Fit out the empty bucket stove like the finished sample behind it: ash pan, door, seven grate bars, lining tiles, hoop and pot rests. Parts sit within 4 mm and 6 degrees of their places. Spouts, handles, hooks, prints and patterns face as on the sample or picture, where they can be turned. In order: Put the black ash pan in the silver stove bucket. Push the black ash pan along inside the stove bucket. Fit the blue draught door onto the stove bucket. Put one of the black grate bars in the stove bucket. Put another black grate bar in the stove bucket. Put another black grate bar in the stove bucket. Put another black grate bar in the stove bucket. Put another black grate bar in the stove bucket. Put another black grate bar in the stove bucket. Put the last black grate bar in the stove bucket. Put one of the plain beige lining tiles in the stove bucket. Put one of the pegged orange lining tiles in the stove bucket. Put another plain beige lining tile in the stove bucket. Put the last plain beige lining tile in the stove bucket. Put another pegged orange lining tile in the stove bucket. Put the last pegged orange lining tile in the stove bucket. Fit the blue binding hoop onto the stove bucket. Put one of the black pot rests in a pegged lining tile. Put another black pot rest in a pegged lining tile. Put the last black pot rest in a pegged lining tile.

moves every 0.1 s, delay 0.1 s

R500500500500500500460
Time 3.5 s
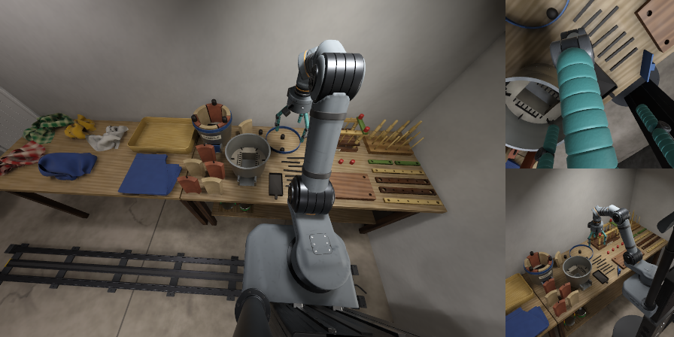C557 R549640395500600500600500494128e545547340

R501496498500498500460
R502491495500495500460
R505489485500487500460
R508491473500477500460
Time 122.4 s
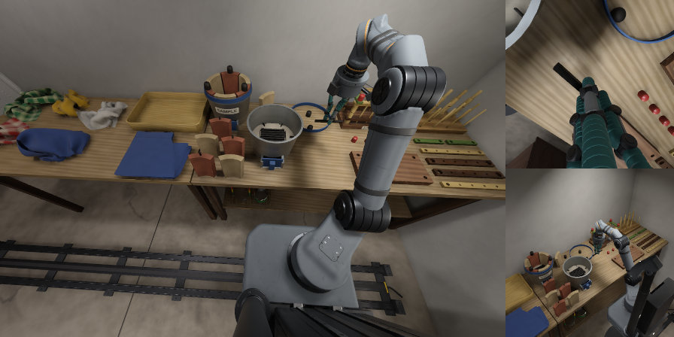C557 R581618392501600506505494600016e576547329

R447489492503500501500
R447491492504500500500
R447494492504500500500
R447499491504500501500
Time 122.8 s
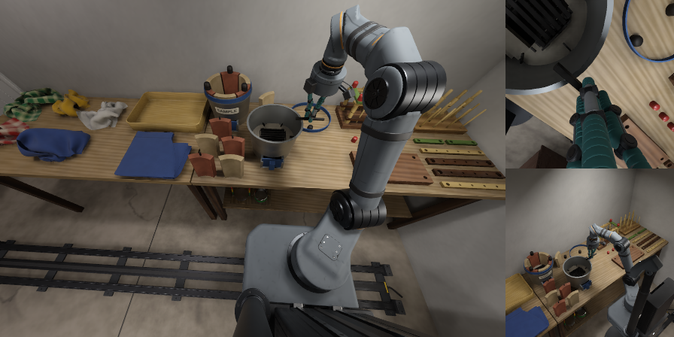C557 R555612388502599513505487599016e564541320

R449508492504501501500
R452518493503501501500
R460531494503500501500
R470541495
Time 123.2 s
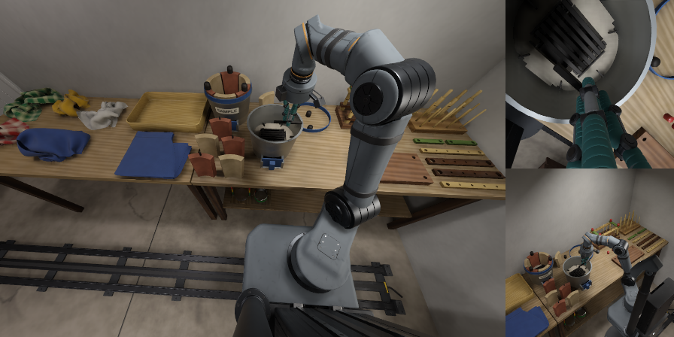C557 R534617385502598518506481598016e557541318

R481545497501500501500
R489545499501500501500e495510509
R496534499
R500521499
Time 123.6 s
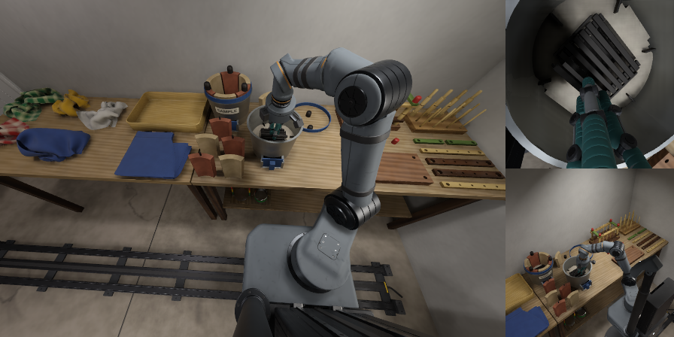C557 R526634384502598520506480598016e554543321

R500510500
hold
hold
hold
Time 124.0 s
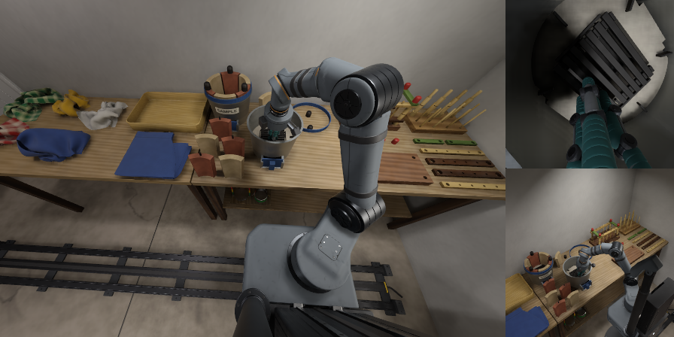C557 R526640384501598520506480598016e553545322

R502502500
R502504499500500499500
R501505499
R500505500
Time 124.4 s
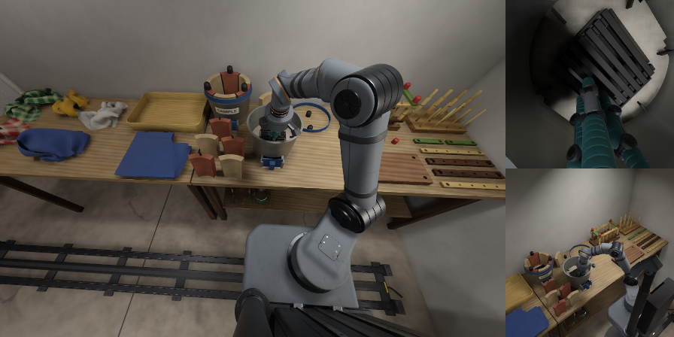C557 R526642383502598520506479598016e553545323

R500503499
R500501498500500500510
R500500499500500500506
hold
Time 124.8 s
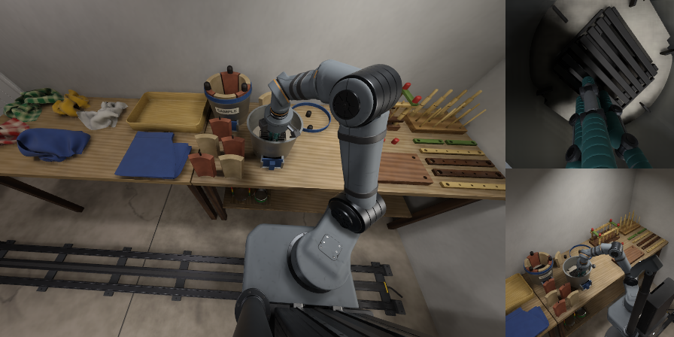C557 R526643383502598521506479598023e553545323

hold
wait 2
R500499500
R500496500e501495499
R500490500e501490499
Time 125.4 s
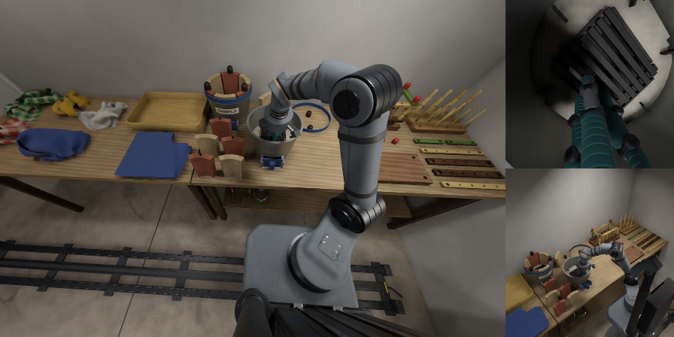C557 R527643383502598520506480598022e553545323

R500485500e500485499
R500481500e501482499
R500477500e501479499
R501474499e501477498
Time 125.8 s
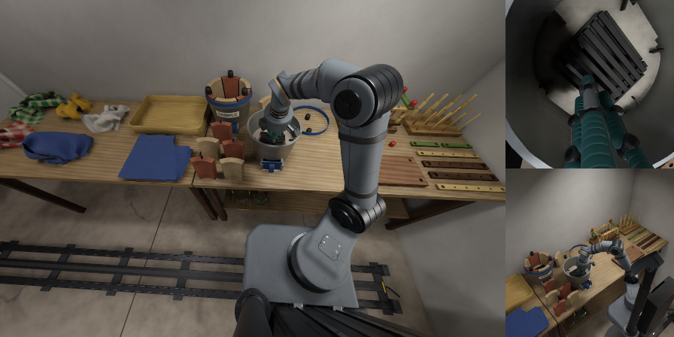C557 R527642383502598520506480598022e553545322

R499477500e500478499
R499480500e500479500
R500479501e500478500
R500478500e500478499
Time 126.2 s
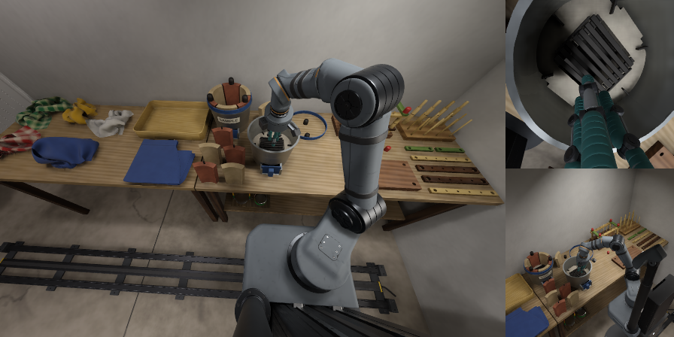C557 R526641383502598520506479598022e553545322

R500480500e500480499
R500483500e501482500
R500482500e501481500
R500479500e500478500
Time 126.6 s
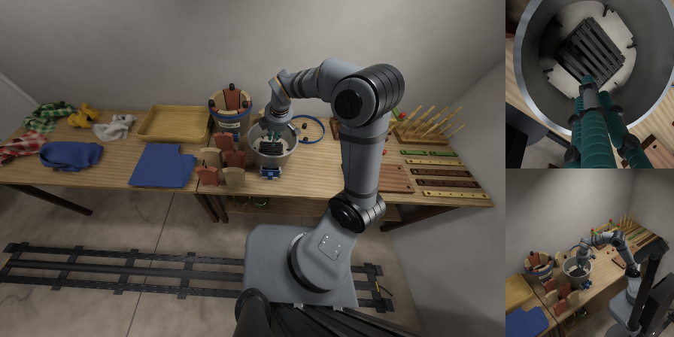C557 R526641383502598520506479598022e553545322

R500478500e500477500
R500477500e500477499
R500479500e500479499
R500482500e500481500
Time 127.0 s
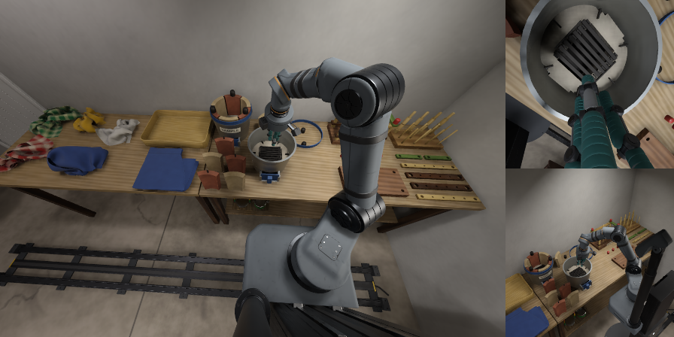C557 R526641383502598520506479598022e553544322

R500482500e501481500
R500479500e501479500
R500477500e500477499
R500479500e500479499
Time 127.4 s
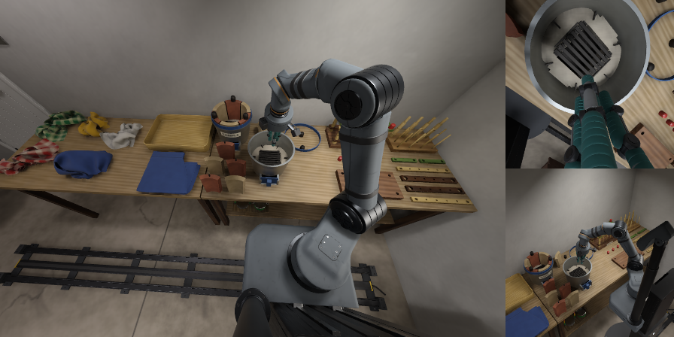C557 R526641383502598521506479598022e553545322

R499482500e500481500
R500482500e500480501
R501483500e500479501
R500488500e500483501
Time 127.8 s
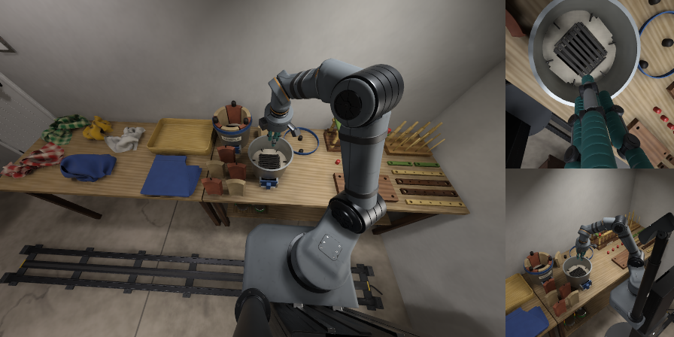C557 R526642383502598520506479598022e553545323

R499493500e499489500
R500497501e501498499
Re501501499
hold
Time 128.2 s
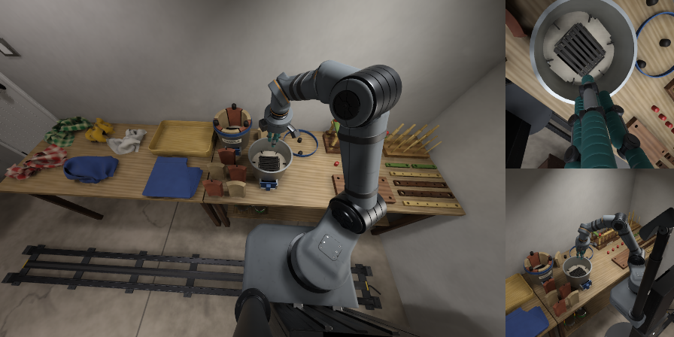C557 R526643383502598520506480598022e553545323

hold
hold
B500501500
B500509500
B499523500
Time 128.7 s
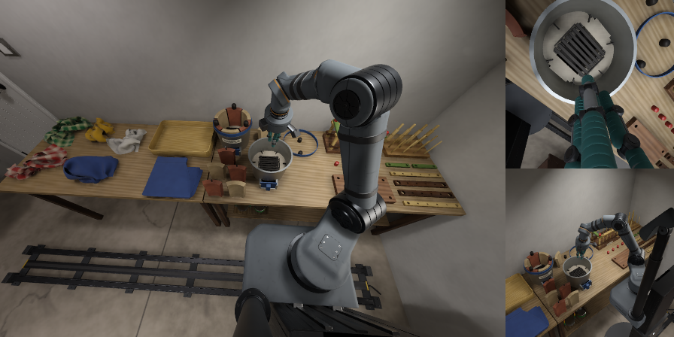C557 R526643383502598520506479598022e552545323

B499538500
B500549500
B500556499
B500560499
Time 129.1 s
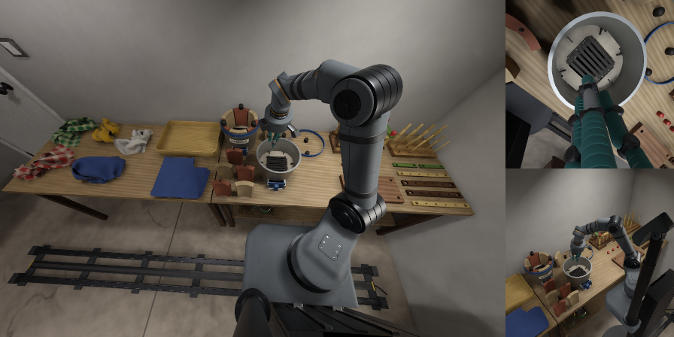C557 R526643383502598520506479598022e550545323

B500560499
B500555500
B500547500
B499536500
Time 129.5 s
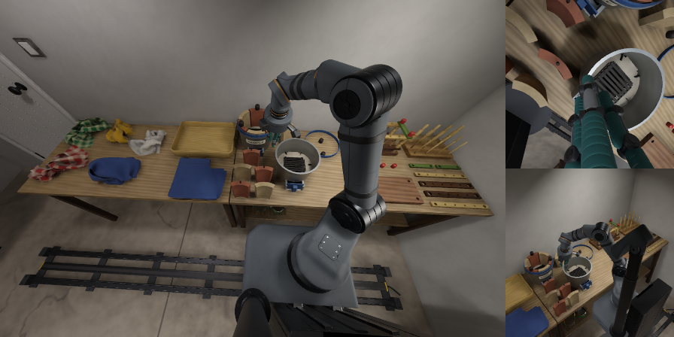C557 R527643383502598520506479598022e554545323

B500523500
B501509500
R502500501500500501500
hold
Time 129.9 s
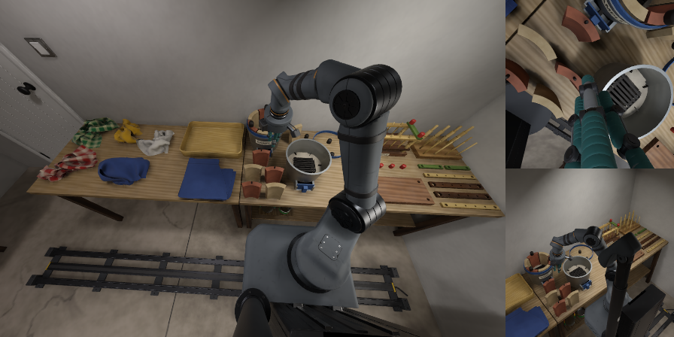C557 R527643383503598520506479598022e554545322

R501499499
hold
hold
hold
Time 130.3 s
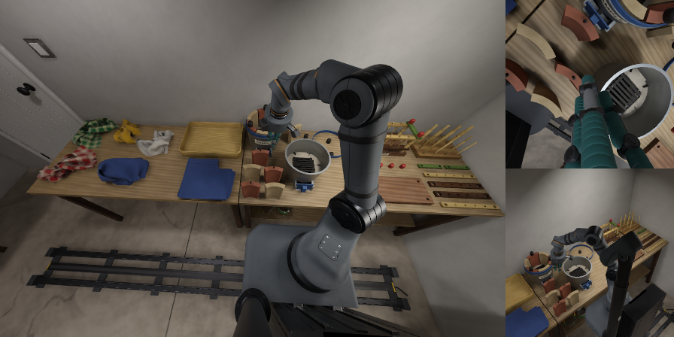C557 R526642383502598521506479598022e553545323

hold
hold
hold
R503496505500503501540
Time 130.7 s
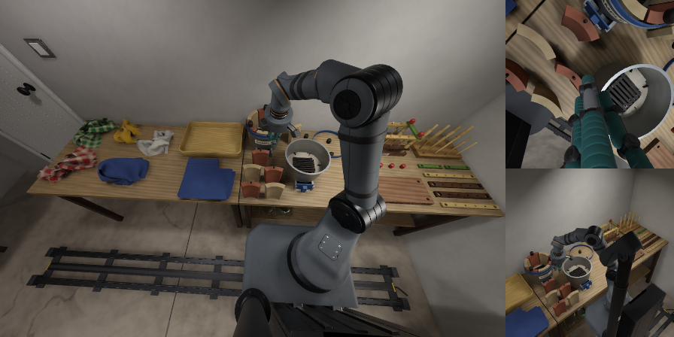C557 R526642383502598520506479598022e553545323

R508493511501506502540
R516496524502513505540
R524503536503520507538
R529509544504524509500
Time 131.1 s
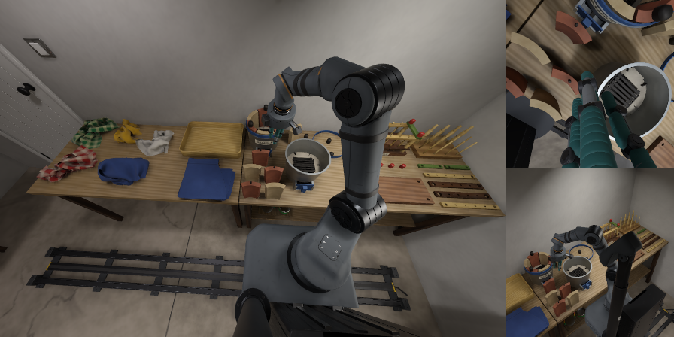C557 R531641391500597522521478595039e556547327

R530513546504525510500
R531514545504526510500
R530515545504526510500
R530516546504525510500
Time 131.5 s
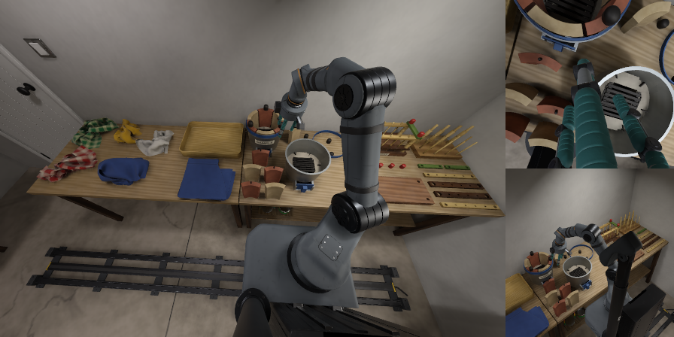C557 R544647410496596528558480579065e562554338

R530517546504524511500
R529518545504524512500
R529519544503524512500
R529522543503524511500
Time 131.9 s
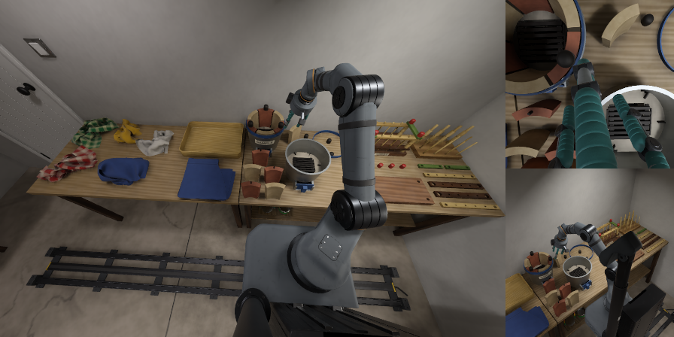C557 R557654429491594533585490552065e569566351

R527526542503522511500
R524532539502520511500
R522538534502518510500
R516543526502514507500
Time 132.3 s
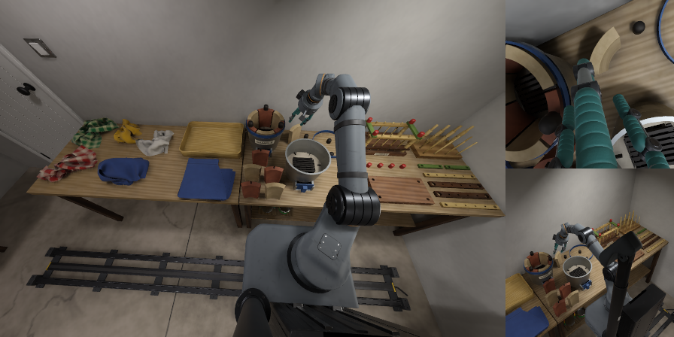C557 R567664444488592538597503525065e573579361

R511544518502509505500
R505535511502505502500
R502523505
R499510502501500500500
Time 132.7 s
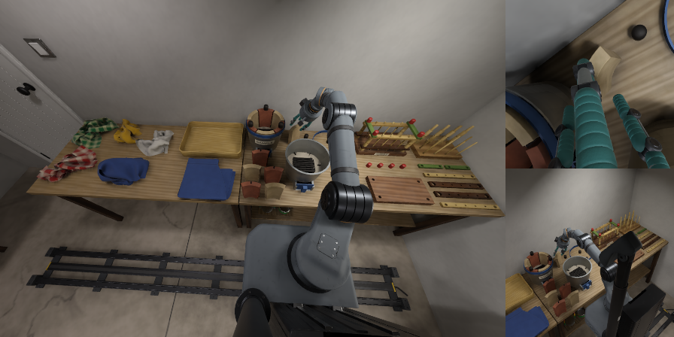C557 R573683453487590541599510510065e575597367

hold
hold
hold
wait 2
R499501500
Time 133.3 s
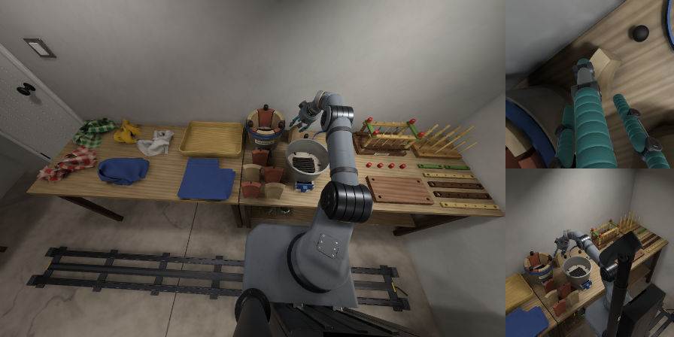C557 R573684453486590541599510510065e576598368

hold
hold
hold
hold
R499507504500501500500
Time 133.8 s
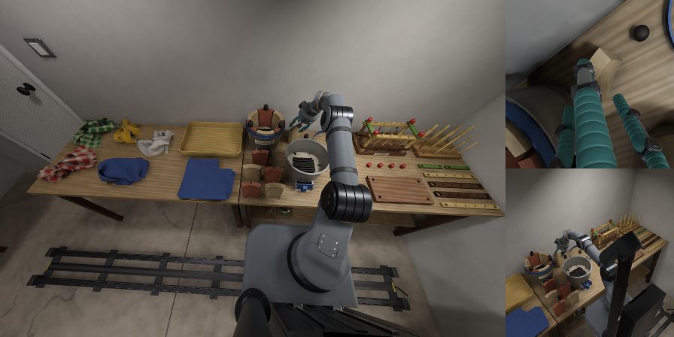C557 R573685453486590541599510510065e576598368

R498515509
R497518510
R498516509
R499513506
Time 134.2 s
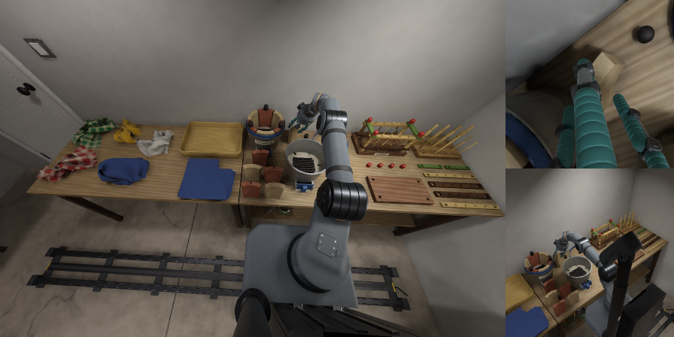C557 R572691456486590541599511510065e573608370

R499510505
R499506504
R500503501
R502499498499500499500
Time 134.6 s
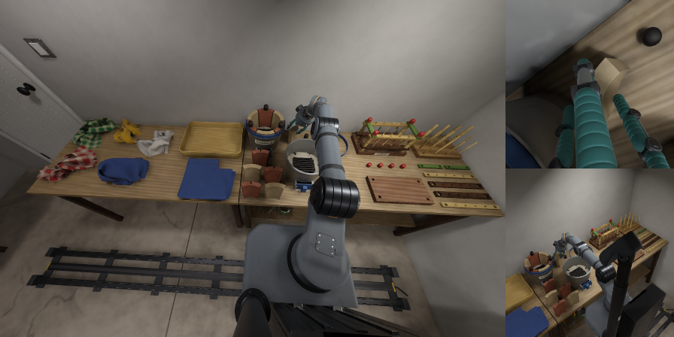C557 R571694458487590541599510509065e571613371

R505496495498500498495
R505496493497500498500
R506496492496500497488
R507497490496500497500
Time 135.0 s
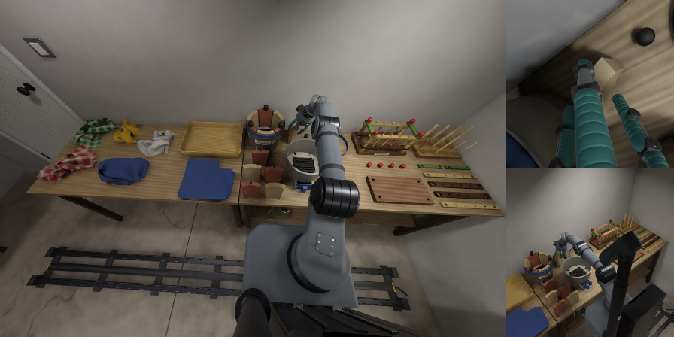C557 R573693456489592538599508509059e571610371

R507499489496500497491
R508500489496500497500
R507500490496500497500
R506500492496500498500
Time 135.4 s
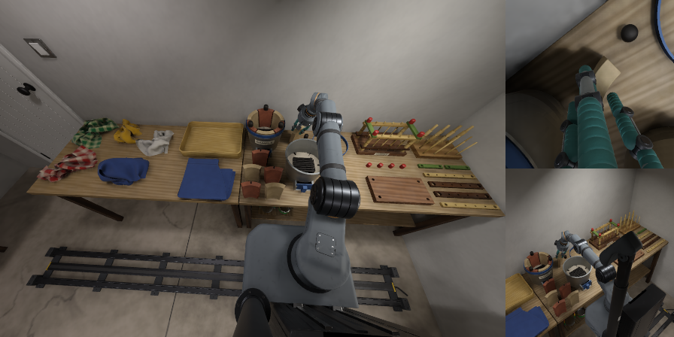C557 R576692451493594533600504509047e572606371

R504500494497500498500
R503500496
hold
hold
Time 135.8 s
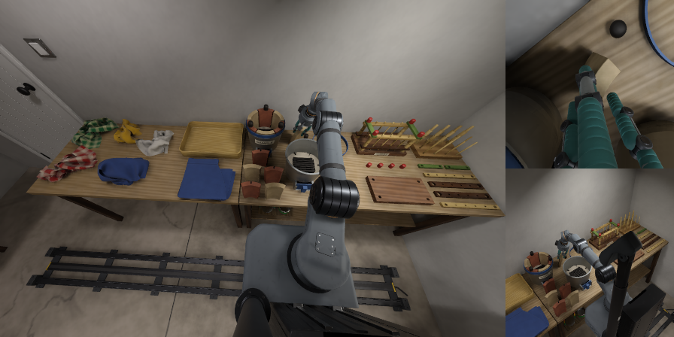C557 R578692449495595530600502509047e572606371

R499500500500500500460
R499500500500500500460
R500500500500500500460
R501500500500500500461
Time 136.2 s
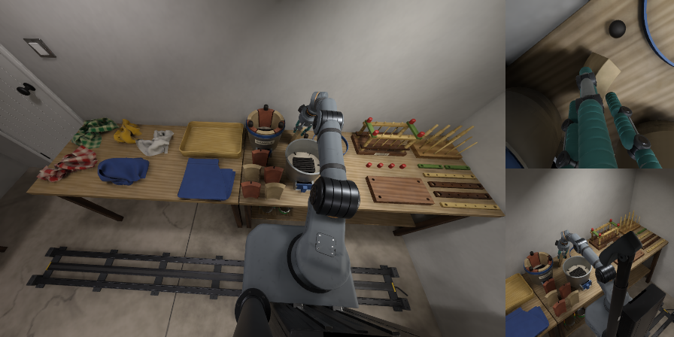C557 R578692449495595530600502509036e572606371

hold
R500500501
R500499501
R500496501
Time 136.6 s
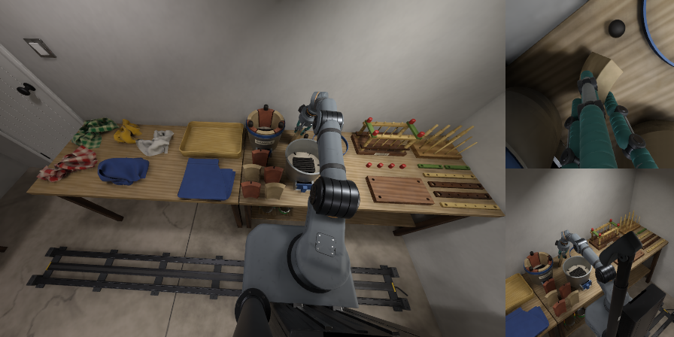C557 R578692449495595529600502509032e571606371

R500491501
R500484501
R500481500
R500485499
